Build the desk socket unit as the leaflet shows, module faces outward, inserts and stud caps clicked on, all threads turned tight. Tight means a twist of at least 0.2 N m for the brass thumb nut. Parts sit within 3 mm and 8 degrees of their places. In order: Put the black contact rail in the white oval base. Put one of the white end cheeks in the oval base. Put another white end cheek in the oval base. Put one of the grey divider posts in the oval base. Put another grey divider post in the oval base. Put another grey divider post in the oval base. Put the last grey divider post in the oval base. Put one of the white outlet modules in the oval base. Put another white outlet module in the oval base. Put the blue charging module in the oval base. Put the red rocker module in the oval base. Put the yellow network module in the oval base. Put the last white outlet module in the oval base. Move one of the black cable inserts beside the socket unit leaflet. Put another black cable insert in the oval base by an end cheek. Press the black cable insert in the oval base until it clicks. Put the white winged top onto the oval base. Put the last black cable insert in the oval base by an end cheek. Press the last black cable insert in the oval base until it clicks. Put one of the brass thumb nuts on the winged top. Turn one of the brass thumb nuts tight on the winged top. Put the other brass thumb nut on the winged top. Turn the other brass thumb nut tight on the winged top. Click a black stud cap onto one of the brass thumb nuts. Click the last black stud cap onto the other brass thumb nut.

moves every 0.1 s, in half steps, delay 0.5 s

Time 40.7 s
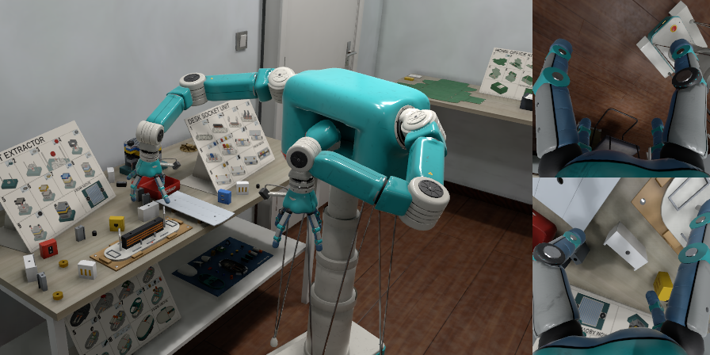C525 R409705662491599506439500421103t500442623i593500611m500558623r404500608e441634724 L525673549500600500434500575126t500573623i573500623m500427623r427500623e592639530

R502518502t500504500m500489500
R500516502t500503500m500495500
R500510500t500505500m500495500
R502502500
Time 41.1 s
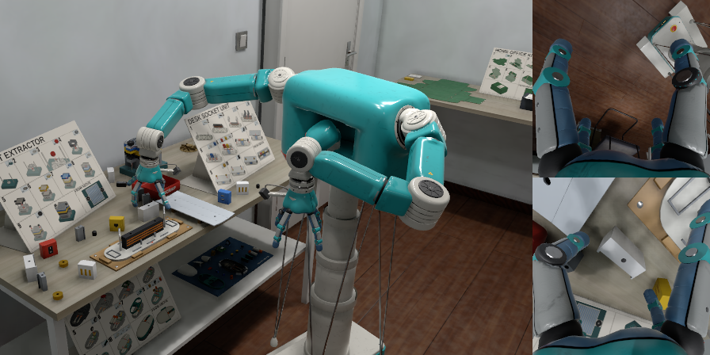C525 R409711661492600505439500421089t500449624i593500611m500551623r404500608e441636722 L525673549500600500434500575126t500573623i573500623m500427623r427500623e592639530

Rt500503499i502500498m500493499r501500501
Rt500508498i500500499m500485497r503500503
Rt500513497i497500502m500480495r505500504
Rt500512498i496500503m500484496r505500504
